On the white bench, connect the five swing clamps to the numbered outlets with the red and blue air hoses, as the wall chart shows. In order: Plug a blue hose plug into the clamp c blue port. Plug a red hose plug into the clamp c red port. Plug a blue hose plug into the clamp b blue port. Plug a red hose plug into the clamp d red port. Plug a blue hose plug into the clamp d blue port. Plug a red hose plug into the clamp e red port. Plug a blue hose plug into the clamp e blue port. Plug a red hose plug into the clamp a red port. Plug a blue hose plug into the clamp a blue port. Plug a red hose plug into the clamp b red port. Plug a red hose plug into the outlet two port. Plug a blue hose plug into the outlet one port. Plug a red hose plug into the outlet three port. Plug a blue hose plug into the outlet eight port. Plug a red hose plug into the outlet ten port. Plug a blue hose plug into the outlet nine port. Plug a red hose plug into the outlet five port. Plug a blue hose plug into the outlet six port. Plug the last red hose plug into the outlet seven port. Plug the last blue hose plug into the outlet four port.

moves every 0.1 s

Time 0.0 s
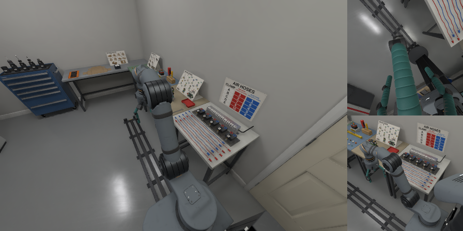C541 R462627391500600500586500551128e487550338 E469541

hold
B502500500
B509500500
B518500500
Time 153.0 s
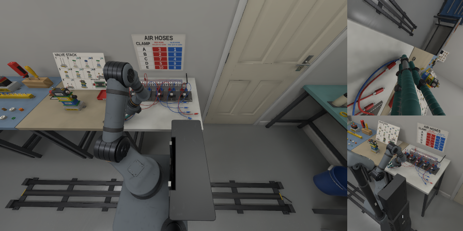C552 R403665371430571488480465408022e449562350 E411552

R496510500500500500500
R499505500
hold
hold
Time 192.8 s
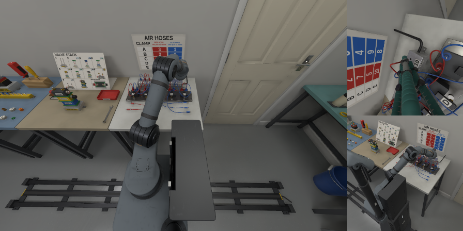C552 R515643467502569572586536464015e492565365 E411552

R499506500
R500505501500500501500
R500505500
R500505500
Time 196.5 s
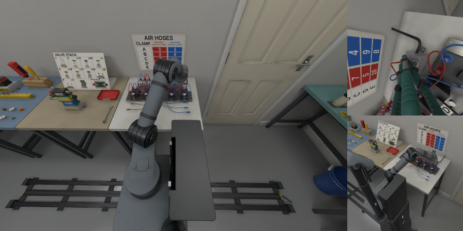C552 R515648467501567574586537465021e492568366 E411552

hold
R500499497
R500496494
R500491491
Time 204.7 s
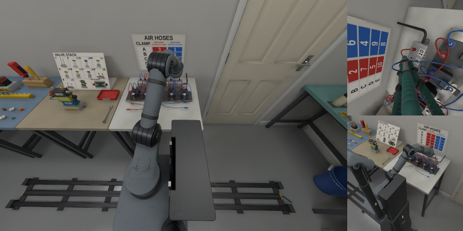C552 R506638465502569572586536464015e488559361 E411552

R497517508
R498510502
hold
R500501500
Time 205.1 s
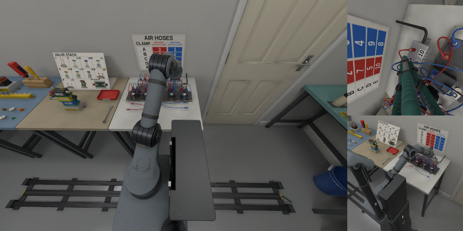C552 R506642467502569572586536464015e488562364 E411552

hold
R499501501
R496503504500500501500
R493505506499500502500
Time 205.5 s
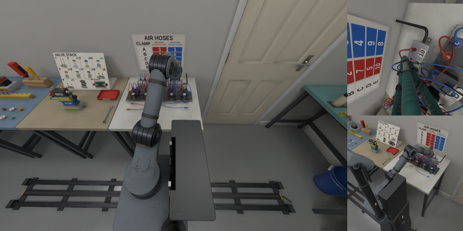C552 R505643468501569572586537464015e488563365 E411552

R495507505
R499508502
R505505496501500500500
R510502490
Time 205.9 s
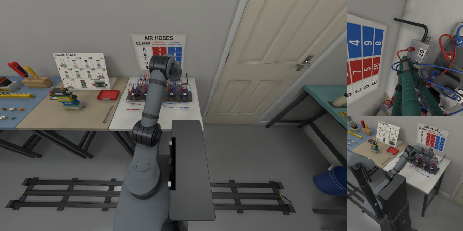C552 R505645467501569572585537463015e488564366 E411552

R513500487
R513500486
R511501489
R508500493
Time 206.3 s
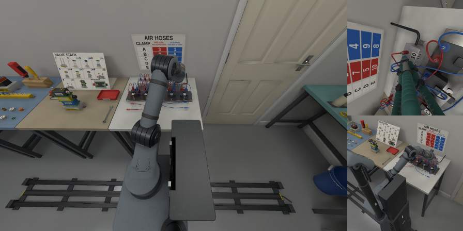C552 R510645462500569572585537464015e491562363 E411552

R500500500
R493500507
R487500512
R487498513
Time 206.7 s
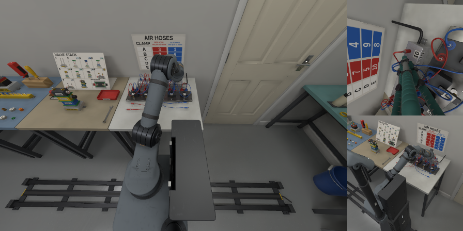C552 R507645465500569572585537464015e490563364 E411552

R491498509
hold
hold
R500499500
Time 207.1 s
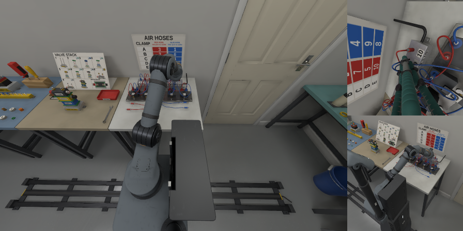C552 R505645467501569572585537464015e489564366 E411552

hold
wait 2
R500501500
R500502500
R500503500
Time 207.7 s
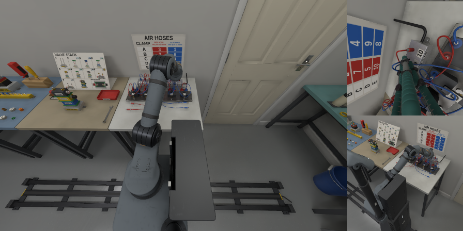C552 R505645467501569572585537464015e489564366 E411552

R500505500
R500506500
R500507499
R500508499
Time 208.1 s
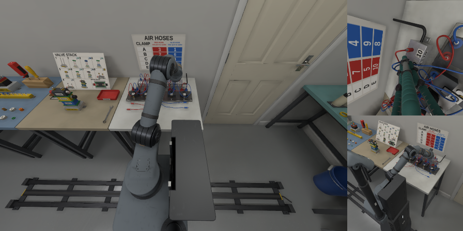C552 R505646467501569573585537464015e488564366 E411552

R500510499
R500512499
R500514499
R500515499
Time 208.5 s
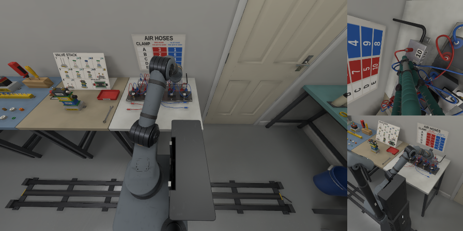C552 R505647468500568574585538465015e488565367 E411552

R500517499
R500519499
R500521499
R500520499
